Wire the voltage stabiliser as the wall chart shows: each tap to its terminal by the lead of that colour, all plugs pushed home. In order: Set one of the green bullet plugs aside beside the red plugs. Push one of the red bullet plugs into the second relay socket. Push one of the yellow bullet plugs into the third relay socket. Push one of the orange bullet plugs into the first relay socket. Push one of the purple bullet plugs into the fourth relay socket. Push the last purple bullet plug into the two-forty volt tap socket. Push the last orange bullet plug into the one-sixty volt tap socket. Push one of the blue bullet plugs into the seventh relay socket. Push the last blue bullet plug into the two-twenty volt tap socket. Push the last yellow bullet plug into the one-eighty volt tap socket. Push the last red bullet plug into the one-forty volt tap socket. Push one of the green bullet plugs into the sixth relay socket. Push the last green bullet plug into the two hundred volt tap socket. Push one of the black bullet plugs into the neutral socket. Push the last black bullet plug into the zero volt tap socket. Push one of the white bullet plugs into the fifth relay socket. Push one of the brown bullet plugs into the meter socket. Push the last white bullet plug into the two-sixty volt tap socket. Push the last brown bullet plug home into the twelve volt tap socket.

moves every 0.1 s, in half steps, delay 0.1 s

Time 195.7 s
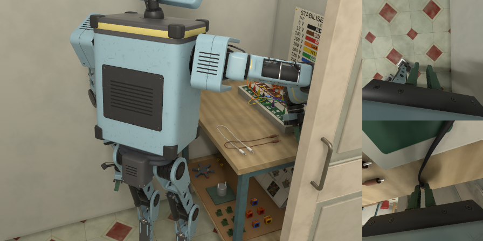C531 R626710551514585449597500526010e614620516 L410804581474596495495504600020e401681607

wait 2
R500490500
R500476500500498500500
R501458504502494500500
R501444511502488500500
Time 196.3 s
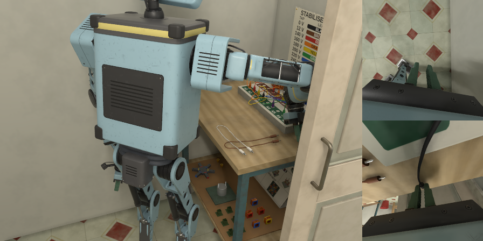C531 R626708551514585449596500527010e614619515 L410804581474596495495504600020e401681607

R499436527505472503500
R499434545511452505500
R500436564514434510500
R498438574516424512500
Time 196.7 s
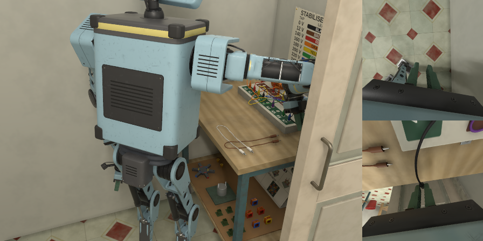C531 R626695556522588458588500547010e614615510 L410804581474596495495504600020e401681607

R495440575515422514500
R495444569511426515500
R495460552507444512500
R496474534504464509500
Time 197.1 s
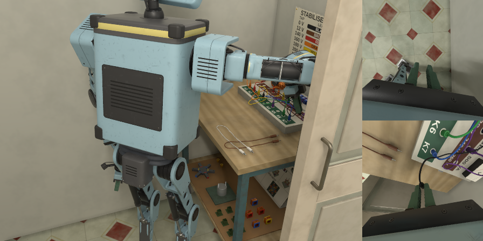C531 R625682572530594483549500587010e614611508 L410804581474596495495504600020e401681607

R498488516503482505500
hold
R500500500
R500500500500500500500
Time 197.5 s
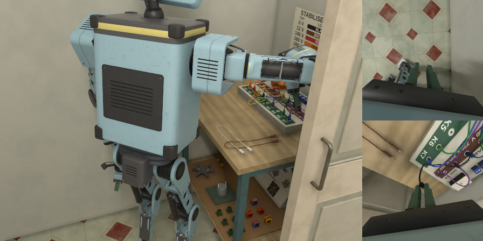C531 R625679576529595490534500594010e614610507 L410804581474596495495504600020e401681607

B501501500
B505505500
B512513500
B518520500
B520523500
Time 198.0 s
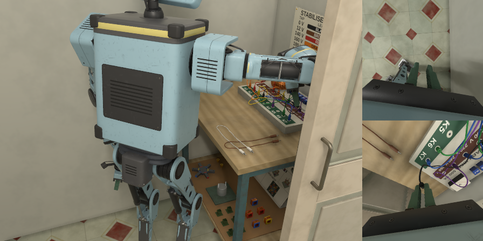C531 R624679578528595490534500594010e613610510 L409803584474596495495504600020e400681610

B517519499
B509510499
hold
hold
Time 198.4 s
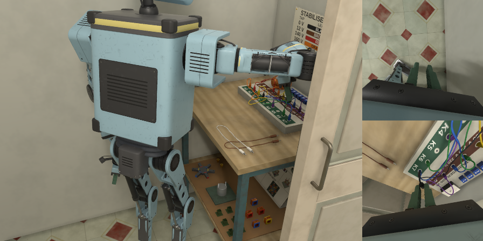C531 R619678590529595489534500594010e608610520 L404804594474597495496504600020e396681620

hold
hold
hold
hold
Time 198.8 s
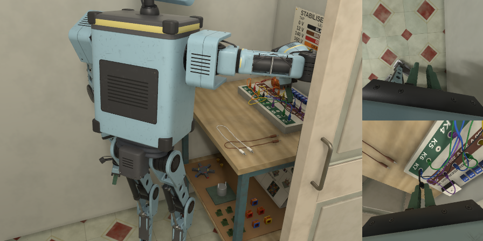C531 R620679588528595490534500594010e609610519 L405804593474596495496504600020e396681619

hold
R498500510501488502500
R496500524502474507500
R492502541501454513500
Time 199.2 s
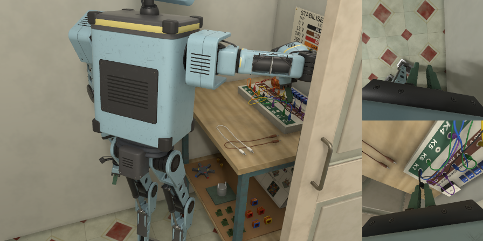C531 R620679589528596491531500595010e609610519 L405804593474596495496504600020e396681620

R489502553502436517500
R486502563499424518500
R486500564497420520500
R484502564495418521500
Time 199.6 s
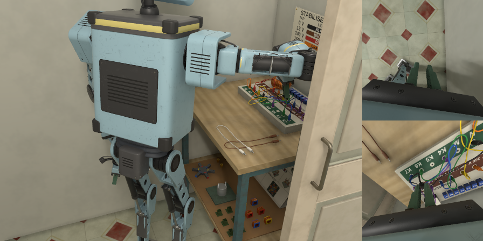C531 R617679600519598502488500599010e609611524 L405804593474596495496504600020e396681620

R484500564491416520500e501500562
R484500562487416517500e499498576
R487498561486418515500
R488502557483418512500
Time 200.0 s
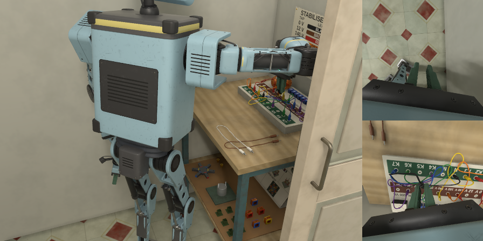C531 R614679613502600502432500574010e609611537 L405803593474596495496504600020e396681620

R490498557481416510500
R490500557480416507500
R492500558479418503500
R494498556479418501500
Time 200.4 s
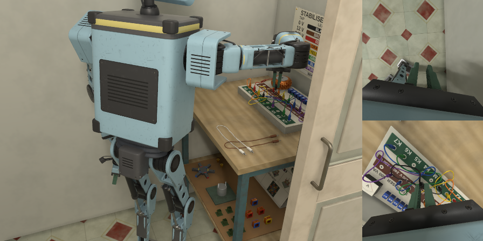C531 R611679626497599487402500521011e605613558 L405804593474596495496504600020e396681620

R496498559480416497500
R497498559479416493500
R497498561480416489500
R498498564483418487500
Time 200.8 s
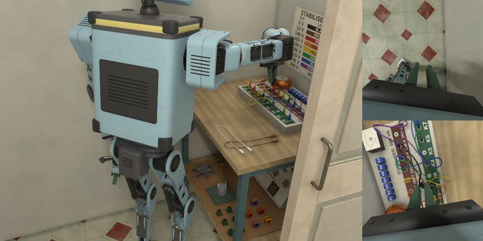C531 R610679638512596474408500460011e595613578 L405804593474596495496504600020e396681620

R501496568485418486500
R504496575486416482500
R507496580488416481500
R505498586493418480500
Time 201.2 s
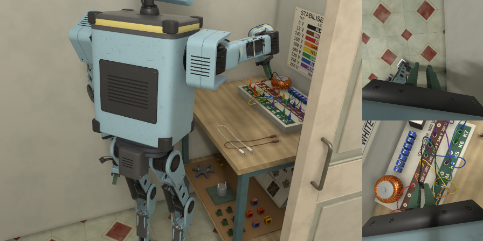C531 R611678653537590478449500414011e585612590 L405804593474596495496504600020e396681620

R506498590497418481500
R503502587499422481500
R501510579502430482500
R500528556503448486500
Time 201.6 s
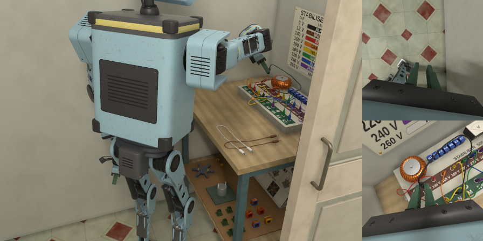C531 R612678672556583503506500400011e579613596 L405804593474596495496504600020e396681620

R499546535502466492500
R500558516
R500560506
R500548500502500500500
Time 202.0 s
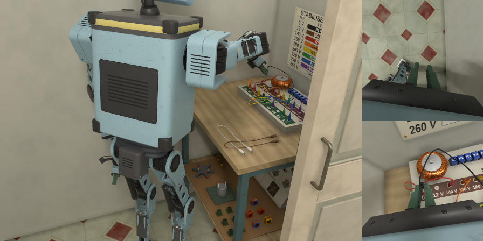C531 R611686680559578520533500405011e576618597 L405804593474596495496504600020e396681620

R499530498
R500514498
hold
hold
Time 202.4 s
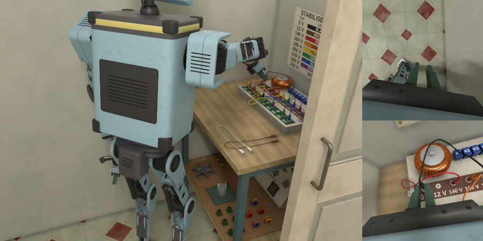C531 R612694680559578521533500405011e574622598 L405804593474596495496504600020e396681620

hold
hold
hold
R500500498
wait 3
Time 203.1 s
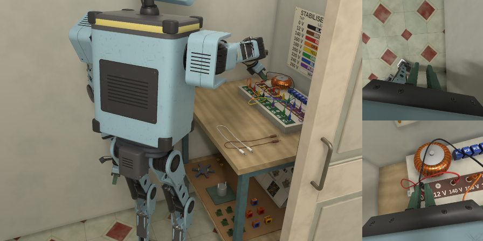C531 R611694680559578521533500405011e574622598 L405804593474596495496504600020e396681620

R498502501501498494500
R495506503502498490500
R495508503502500492500
R498508501
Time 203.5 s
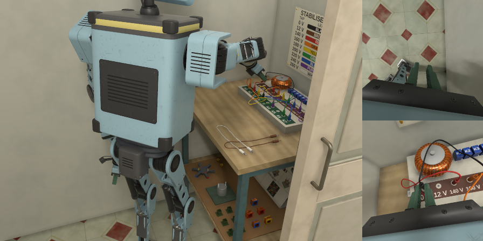C531 R611695680562575522534500406011e574623598 L405804593474596495496504600020e396681620

R500510500
R500512500
R500512500
R500510500
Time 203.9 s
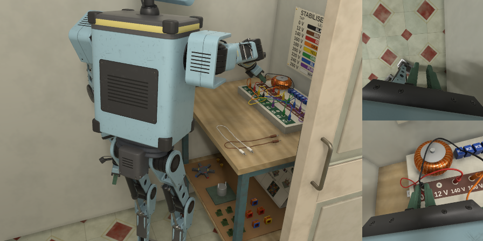C531 R611697681562575522533500406011e573625598 L405804593474596495496504600020e396681620

R500510500
R500510500
hold
hold
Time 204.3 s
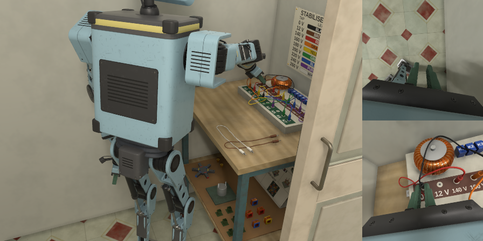C531 R611699681563575522533500406010e571626599 L405804594474596495496504600020e396681620

hold
R500506498500500498500
R500508498501500496500
R500510498
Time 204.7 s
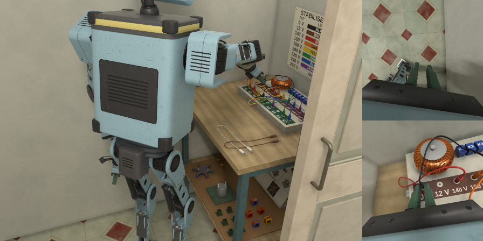C531 R611699681564574523533500406010e571626599 L405804593474596495496504600020e396681620

R500510498
hold
R500502498
hold
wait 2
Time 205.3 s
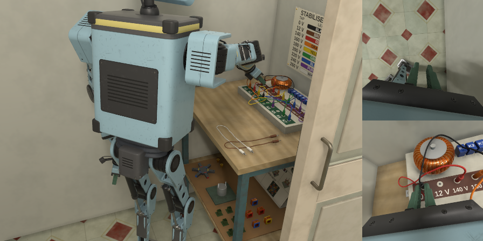C531 R611700681564573523533500406010e571627599 L405804593474596495496504600020e396681620

R500500498500500500510
R500500498500500500508
hold
hold
R502500500
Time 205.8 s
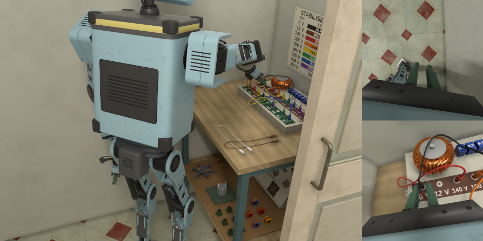C531 R611700680564573523534500406018e572627599 L405804593474596495496504600020e396681620

hold
R504502501
hold
R501500502500500500481
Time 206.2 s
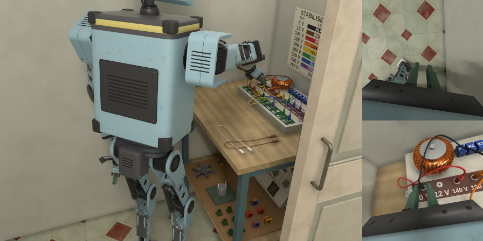C531 R611700680564573523533500406018e571627599 L405804594474596495496504600020e396681620

R500500502
hold
hold
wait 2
R500508500
